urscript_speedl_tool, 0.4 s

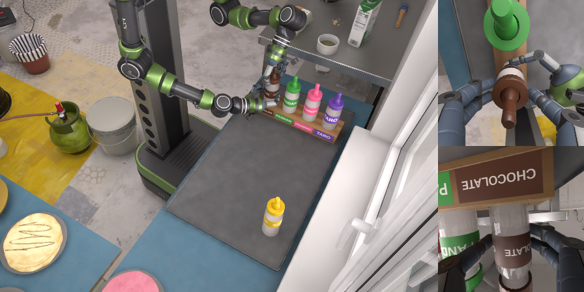R 201 1039 1064, 65 21 73, -75 0 66, 48, tips 0 -32 145, 12 33 146, -12 33 147. L 204 964 1069, 0 100 1, -65 1 -76, 48, tips 0 33 145, 12 -32 146, -12 -33 147. Base. Camera 1137, -1 79 61, 100 1 0

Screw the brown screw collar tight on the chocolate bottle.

speedl(in_tool([0.000, 0.001, 0.000, 0.00, 0.00, 0.00]), a=5) # right
rq_move(187) # right
set_thumb([0.000, 0.000, 0.000]) # right
set_index([0.000, 0.000, 0.000]) # right
set_middle([0.000, 0.000, 0.000]) # right
speedl(in_tool([-0.001, 0.000, 0.000, -0.01, -0.01, -1.98]), a=5) # left
rq_move(146) # left
set_thumb([0.000, 0.000, 0.000]) # left
set_index([0.000, 0.003, 0.000]) # left
set_middle([0.000, 0.003, 0.000]) # left
set_base([0.000, 0.000, 0.000])
